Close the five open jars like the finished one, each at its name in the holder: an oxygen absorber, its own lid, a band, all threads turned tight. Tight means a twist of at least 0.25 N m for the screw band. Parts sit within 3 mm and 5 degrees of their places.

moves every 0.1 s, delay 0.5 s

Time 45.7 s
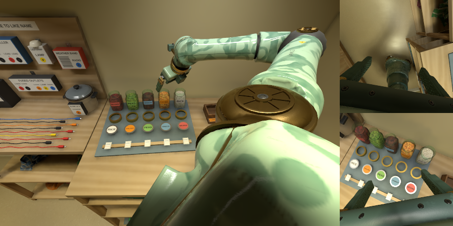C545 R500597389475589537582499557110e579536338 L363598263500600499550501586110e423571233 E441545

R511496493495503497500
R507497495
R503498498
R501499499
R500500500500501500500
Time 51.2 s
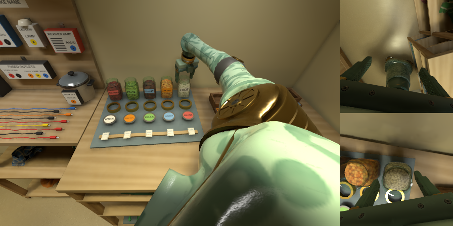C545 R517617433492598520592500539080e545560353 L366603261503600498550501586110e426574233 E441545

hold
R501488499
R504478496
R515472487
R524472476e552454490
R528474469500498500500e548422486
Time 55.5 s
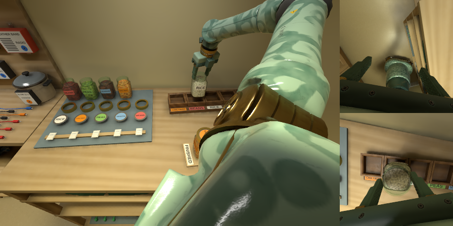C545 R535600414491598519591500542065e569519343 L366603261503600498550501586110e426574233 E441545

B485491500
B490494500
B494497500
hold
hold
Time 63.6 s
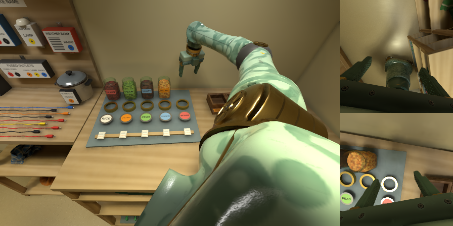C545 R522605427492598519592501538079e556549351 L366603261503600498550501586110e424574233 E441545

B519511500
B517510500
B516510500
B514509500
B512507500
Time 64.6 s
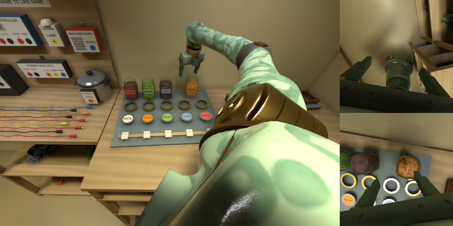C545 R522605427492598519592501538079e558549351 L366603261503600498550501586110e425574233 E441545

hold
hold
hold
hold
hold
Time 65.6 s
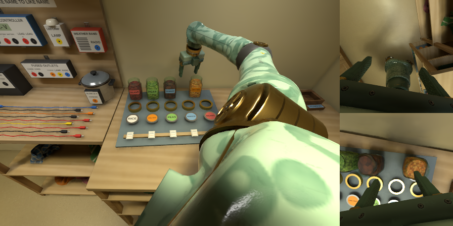C545 R522605427492598519592501538079e558549351 L366603261503600498550501586110e426574233 E441545

R526506502
R519504501500501500500
R510502501
hold
hold
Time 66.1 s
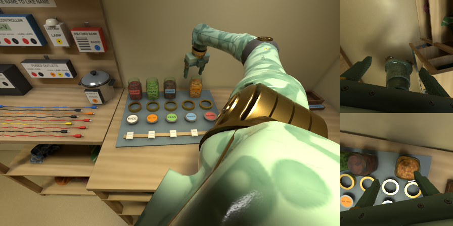C545 R531608428492598519592500538079e561544350 L366603261503600498550501586110e426574233 E441545

hold
R498502504501499499500
R497506508
R497511508
R497513507500501500500
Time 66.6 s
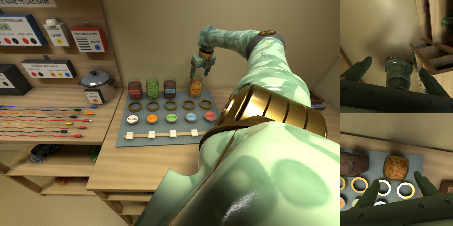C545 R537609429492598519593500537079e562542350 L366603261503600498550501586110e426574233 E441545

R498514506
R498512505
R499507503
hold
hold
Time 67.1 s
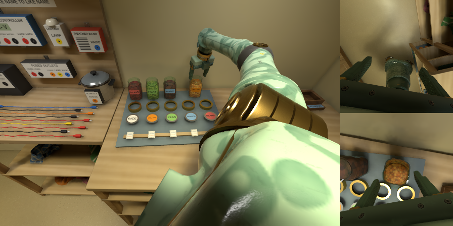C545 R536613432492598519593500538079e557552351 L366603261503600498550501586110e426574233 E441545

R500499499500500500475
hold
hold
hold
hold
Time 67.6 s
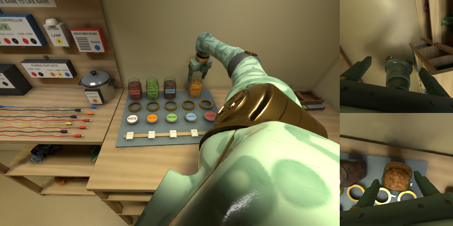C545 R535617433493598519593500537079e554556352 L366603261503600498550501586110e426574233 E441545

hold
R502491499
R505482498
R514481495
R523484491
R529486488500498500500
R534486486e512442494
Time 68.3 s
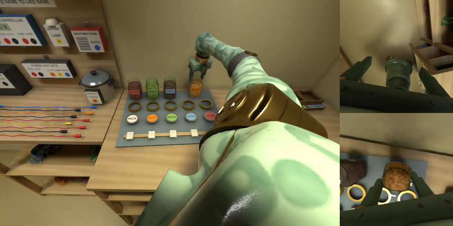C545 R535616433493598519593500537065e554555352 L366603260503600497550501586110e426574233 E441545

R542485484500498499500
R550483482
R554484481500498500500e521478485
R553487481e526492484
R553491481500498500500e526498483
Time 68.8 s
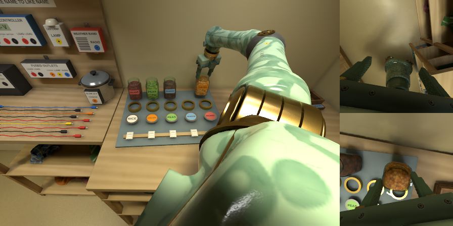C545 R547609429491598519592500540065e563536349 L366602261503600498551501586110e426574233 E441545

R552495481500497499500e524502483
R551496482500497499500e523509485
R549497483500497500500e520512485
R540498485e516513490
R529498489500499499500e512511491
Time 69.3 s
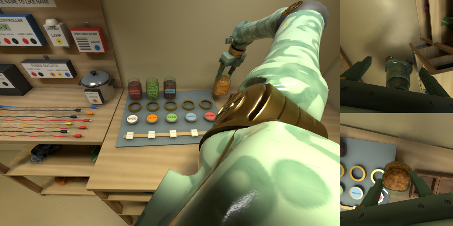C545 R574603420490598520590500543065e574525341 L366603261503600498551501586110e425574233 E441545

R515497494500499499500e506506495
Re501501500
hold
hold
R502497500501501501500
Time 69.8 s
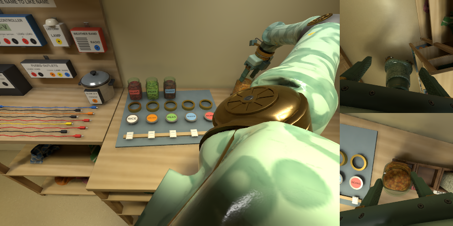C545 R597602412490598519588500547065e583531334 L366603261503600498550501586110e425574233 E441545

R504498500
R504504499e503510499
R501511499501500500500e505514499
R500515500e503515499
R500515499e501513502
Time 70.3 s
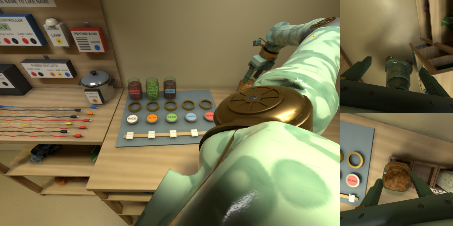C545 R598602412490598519588500547065e584531333 L366603260503600498550501586110e426574233 E441545

R499514499e500512502
R499514500e499511501
R500507499e500506501
Re501501499
hold
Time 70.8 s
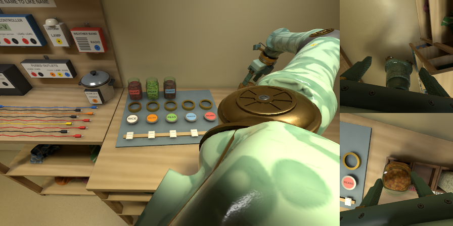C545 R599609412490597520589500546065e585538333 L366603261503600498550501586110e426574233 E441545

hold
R500499499500500500514
hold
hold
R501500500
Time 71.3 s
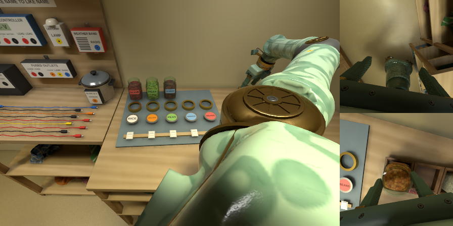C545 R599613412490597520589500546065e585541333 L366603261503600498550501586110e426574233 E441545

R501498500
R500489500
R498480499
R491480500
R481486502499501500500
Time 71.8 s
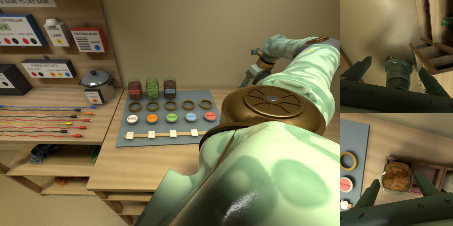C545 R599613412490597520589500546079e585541333 L366603261503600498550501586110e426574233 E441545

R468493504
R455497506500501500500
R450499506500502500500
R449500506
R448501506500501500500
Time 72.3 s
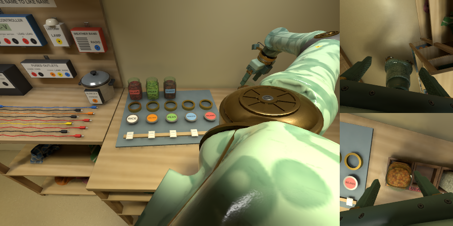C545 R595605412490597520589500546079e586536332 L366603261503600498550501586110e426574233 E441545

R448502507500501500500
R448502506500501500500
R448502506500501500500
R448502507500502500500
R449502507
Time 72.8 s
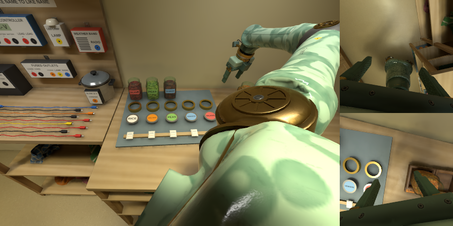C545 R569605416491598520590500544079e583533335 L366603261503600498550501586110e426574233 E441545

R448502507500501500500
R449502506500501500500
R449502506500501500500
R448502507500501500500
R449502507500502500500
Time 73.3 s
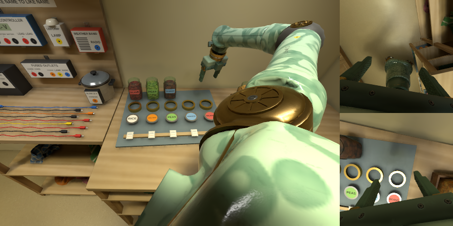C545 R541606419491598519591500541079e573536343 L366603261503600498550501586110e426574233 E441545

R452502507
R461501505501501500500e470507510
R472501503
R487499502
hold
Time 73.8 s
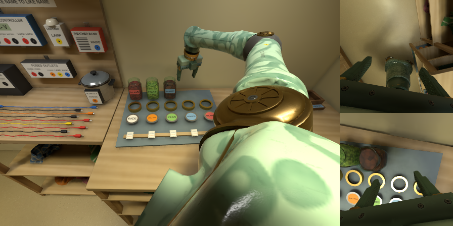C545 R513608423492598518592501538079e557545352 L366603261503600498550501586110e426574233 E441545

hold
R500499499
R499500500
R495504504
R492509508
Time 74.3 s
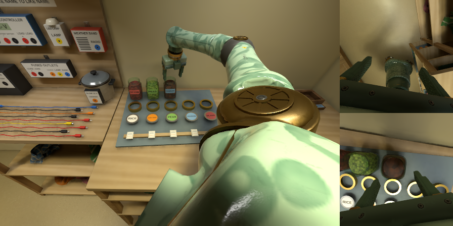C545 R501608424492598519593500537079e547547355 L366602261503600498550501586110e426574233 E441545

R492513509
R495514507
R498513505
R499511504
R499506503
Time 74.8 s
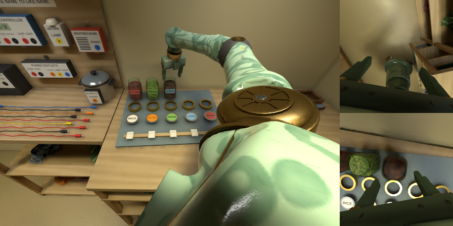C545 R499610426492598519593500538079e543548356 L366602261503600498550501586110e426574233 E441545

R500502501
hold
R501499499
hold
R500499500500500500475
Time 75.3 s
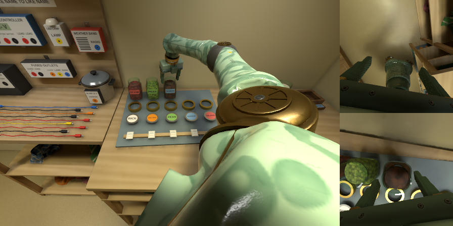C545 R497617429492598519593500538079e537552356 L366602260503600498550501586110e426574233 E441545

hold
hold
hold
hold
hold
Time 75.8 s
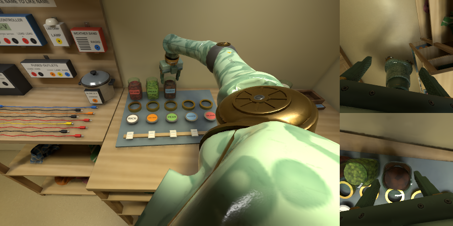C545 R497617429492598519593500538074e537552356 L366602261503600498550501586110e426574233 E441545

R502490499
R507481498
R520476496
R535475493
R545476491
R551476490
R551477490500499500500
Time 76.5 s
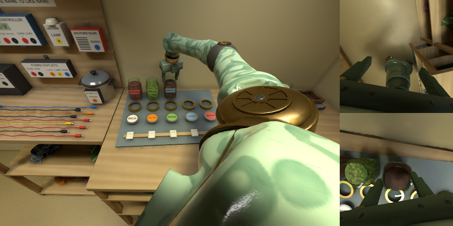C545 R498613429492598519593500538065e539550356 L366602260503600497550501586110e426574233 E441545

R551477490
R551477490
R552476490
R551476490500499500500
R551476490
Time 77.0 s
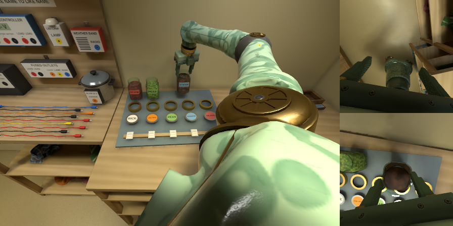C545 R521601425492598519592500538065e560542351 L366602260503600498550501586110e426574233 E441545

R550476490
R551476490
R550477491500499500500e517496483
R549479491
R543484492
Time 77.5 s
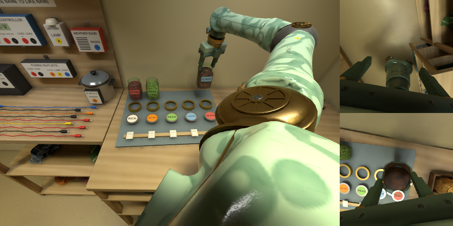C545 R548590420491598519592500539065e576534341 L366602260503600498550501586110e426574233 E441545

R532489493
R517493496
hold
R500498500
hold
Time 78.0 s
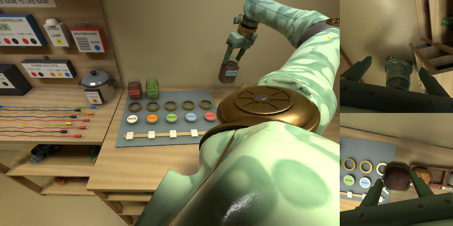C545 R574580416491598519592500540065e584531333 L366603261503600498550501586110e425574233 E441545

hold
hold
B498499500
B495497500
B491495500
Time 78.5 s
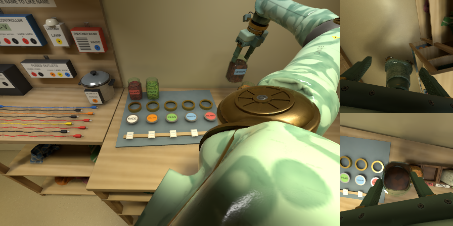C545 R578578415492598519592500540065e585531332 L366603260503600498550501586110e426574232 E441545

B488493500
B484491500
B481489500
B478487500
B475485500
B472484500
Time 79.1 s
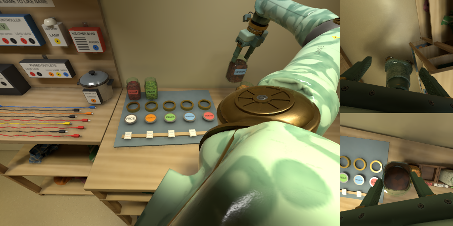C545 R578578415492598519592500540065e585531332 L366603261503600498550501586110e426574233 E441545

B469482500
B466481501
B465480501
B463478500
B461477500
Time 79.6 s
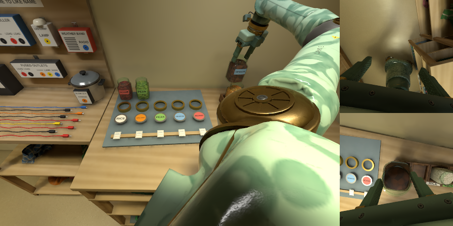C545 R578578415492598519592500540065e585531332 L366603260503600497550501586110e426574232 E441545

B459477500
B459477500
B459476500
B458475500
R500499499 B458476500
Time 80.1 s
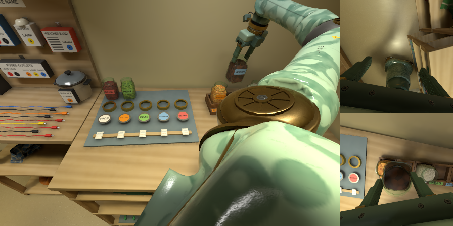C545 R578578415492598519592500540065e585531332 L366603261503600498550501586110e426574232 E441545

B458476500
B459476501
B460477501
B461478500
B463479500
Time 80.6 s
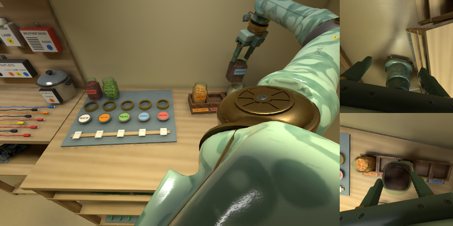C545 R578579415492598519592500540065e585531332 L366603260503600497550501586110e426574232 E441545

B465480500
B467481500
B469482500
B472483500
B475485500
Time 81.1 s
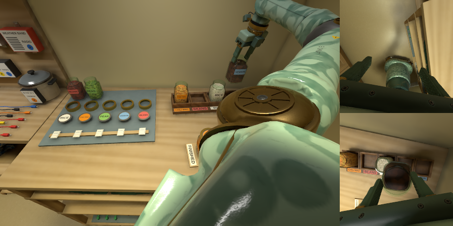C545 R578579415492598519592500540065e585531332 L366603261503600498550501586110e425574232 E441545

B478488500
B481490500
B484491500
B488493500
B491495500
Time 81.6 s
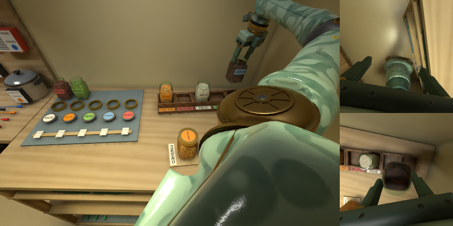C545 R578579415492598519592500540065e585531332 L366603260502600498550501586110e425574232 E441545

B495497500
hold
hold
hold
hold
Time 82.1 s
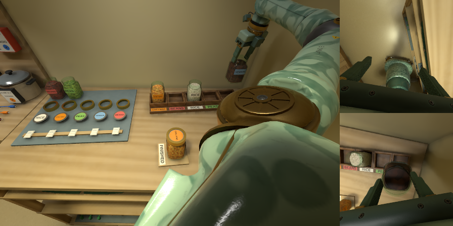C545 R578579415492598519592500540065e585531332 L366603260502600497550501586110e425574232 E441545

hold
R501511502
R501526505
R501539508
R502545510
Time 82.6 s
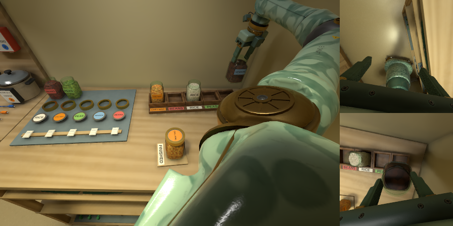C545 R578579415492598519592500540065e585531332 L366603261503600498550501586110e426574232 E441545

R502539508
R501529505499501500500
R501520502
R501516500
R500515499
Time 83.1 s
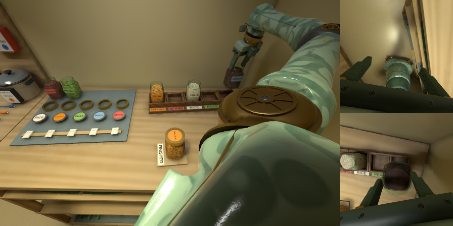C545 R579594419491598519592500540065e583536335 L366603261503600498550501586110e426574232 E441545

R500515498
R500515498
R499513499
R500507499
hold
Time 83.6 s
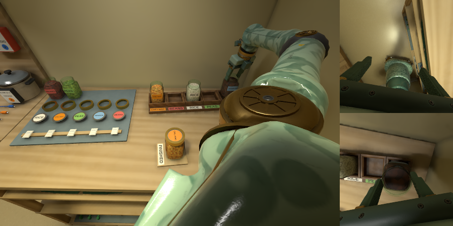C545 R579608420492598519592500539065e579539339 L366603261503600498550501586110e426574233 E441545

R500499499
hold
R500500499500500500514
hold
hold
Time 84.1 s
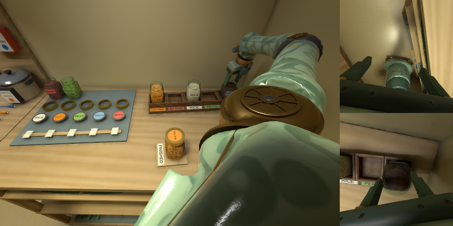C545 R579613420492598519592500539065e578541340 L366603261503600498550501586110e426574233 E441545

R500500500
R500498500
R500488500
R498478499
R488478500
R476485501
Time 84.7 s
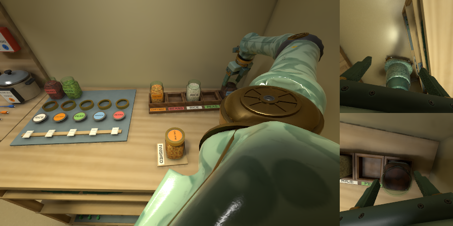C545 R579613420492598519592500539079e578540340 L366603261503600498550501586110e426574233 E441545

R460493502
R449497502
R443498502
R443499502
R443499502
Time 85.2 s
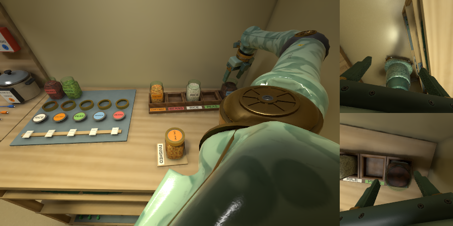C545 R576606421492598519592500539079e579538339 L366603261503600498550501586110e425574233 E441545

R443499502500501500500
R443499502
R443499502
R443498502
R443498503501500500500
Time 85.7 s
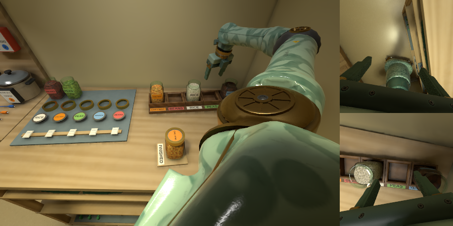C545 R548605422492598519592500539079e573538344 L366603261503600498550501586110e426574233 E441545

R443499503
R446499502e462506512
R455498501e467501509
R469498501
R484499500
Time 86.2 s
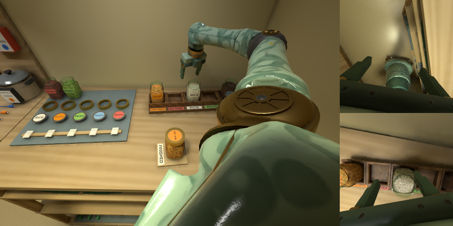C545 R517604423492598518592500538079e557543352 L366603261503600498550501586110e426574233 E441545

hold
hold
hold
hold
hold
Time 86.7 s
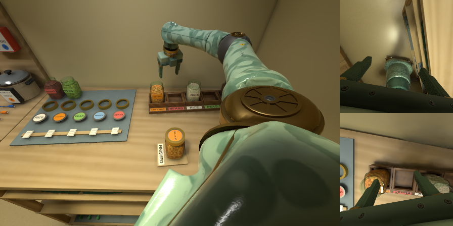C545 R494604424492598519592500538079e542545356 L366603261503600498550501586110e426574233 E441545

hold
B501501500
B503502500
B505502500
B506503500
B508504500
B509505500
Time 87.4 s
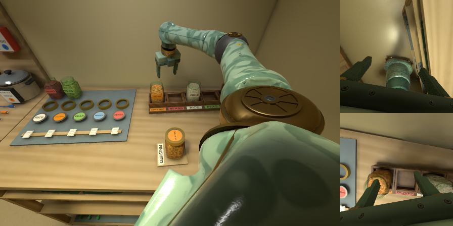C545 R493604424492598519592500538079e542545356 L366603261503600498550501586110e425574233 E441545

B510506500
B512507499
B514508499
B515508500
B516509500
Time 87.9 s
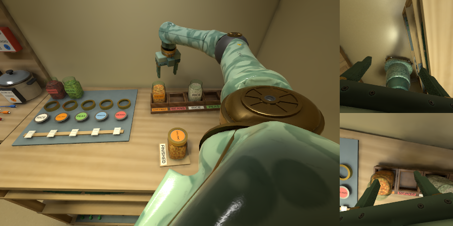C545 R493604424492598519592500538079e541545356 L366603261503600498550501586110e425574233 E441545

B517510500
B518510499
B520511499
B521512500
B522513500
